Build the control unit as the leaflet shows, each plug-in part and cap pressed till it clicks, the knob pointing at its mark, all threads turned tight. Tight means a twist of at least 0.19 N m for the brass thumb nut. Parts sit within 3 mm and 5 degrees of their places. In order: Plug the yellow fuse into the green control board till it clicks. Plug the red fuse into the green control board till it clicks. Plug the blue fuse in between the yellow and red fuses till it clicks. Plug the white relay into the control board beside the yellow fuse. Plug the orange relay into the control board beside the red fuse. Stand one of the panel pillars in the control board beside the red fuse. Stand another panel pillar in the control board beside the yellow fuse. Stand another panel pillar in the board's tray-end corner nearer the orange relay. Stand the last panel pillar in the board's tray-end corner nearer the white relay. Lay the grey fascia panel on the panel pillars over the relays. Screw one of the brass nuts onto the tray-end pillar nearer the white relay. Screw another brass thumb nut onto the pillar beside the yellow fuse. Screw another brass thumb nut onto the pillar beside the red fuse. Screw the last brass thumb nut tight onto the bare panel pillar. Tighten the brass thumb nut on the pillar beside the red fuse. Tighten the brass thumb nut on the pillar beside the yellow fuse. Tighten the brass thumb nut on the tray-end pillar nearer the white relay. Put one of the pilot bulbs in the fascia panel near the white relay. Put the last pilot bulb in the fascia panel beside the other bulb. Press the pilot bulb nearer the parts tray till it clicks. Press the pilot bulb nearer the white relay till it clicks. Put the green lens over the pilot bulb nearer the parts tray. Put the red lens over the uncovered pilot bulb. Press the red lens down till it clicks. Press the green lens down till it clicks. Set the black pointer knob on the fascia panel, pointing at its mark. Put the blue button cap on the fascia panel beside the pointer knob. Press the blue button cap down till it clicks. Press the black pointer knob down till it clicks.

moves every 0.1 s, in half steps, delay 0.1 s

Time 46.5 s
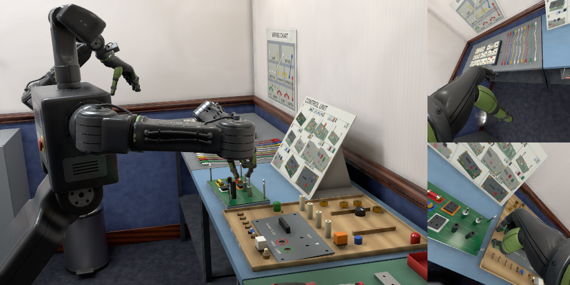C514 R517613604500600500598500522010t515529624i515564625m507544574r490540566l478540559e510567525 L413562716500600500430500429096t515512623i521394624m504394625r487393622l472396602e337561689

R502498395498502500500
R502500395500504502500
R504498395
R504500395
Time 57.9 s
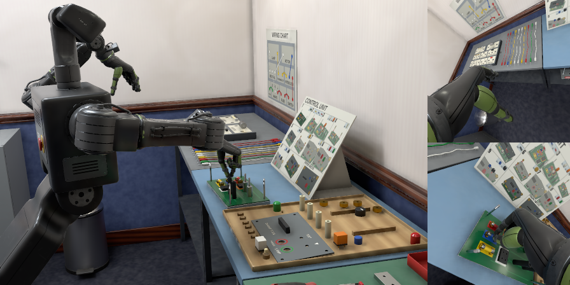C514 R507629656500600498597501526000t515541625i517554626m506544574r490540566l479539559e492574573 L413562716500600500430500429096t515512623i521394624m504394625r487393622l472396602e337561689

R498510498t501511496i502489496m500500497r500500497l500500497
R498518498t501510497i502491497l501500497
R500522498t501506498i501494498m500500497r500500497e496504499
R499528496t501506498i501494498m500500497r500500497l501501498
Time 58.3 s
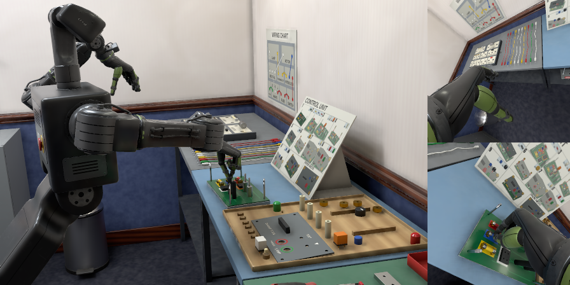C514 R507630657500600498597500526000t515543624i517552625m506544571r490540563l479539557e492575574 L413562716500600500430500429096t515512623i521394624m504394625r487393622l472396602e337561689

R501532496t501507497i501492497m500500497l500500498
R501530496t501506498i501493498m500500497r500501498l500501498
R499530496
hold
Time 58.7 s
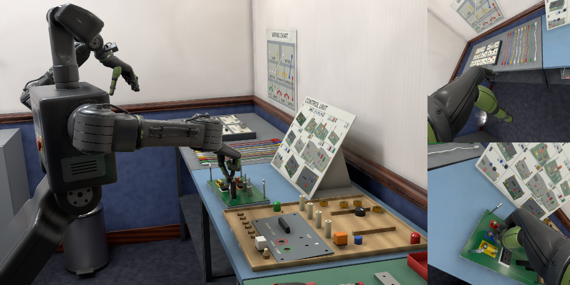C514 R507632657501600499597499526000t514543623i517552626m506544568r490541561l479540554e492575574 L412562716500600500430500429096t515512623i521394624m504394625r487393622l472396602e337561689

hold
R501516496
R501504496
R501492496
R499480496
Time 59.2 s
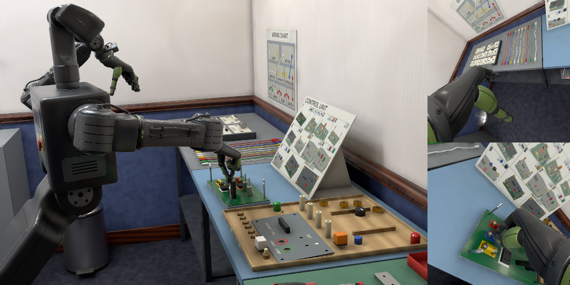C514 R507631657500600499597500526000t514543624i517552626m506544567r490541560l479541554e492575574 L412562716500600500430500429096t515512623i521394624m504394625r487393622l472396602e337561689

R499470496t502507498i501493497
R498468498t502508498i501491497r500500499
R498478498t502510497i501490496m500501499r500501498l500500499
Rt502511497i501489496m500501498
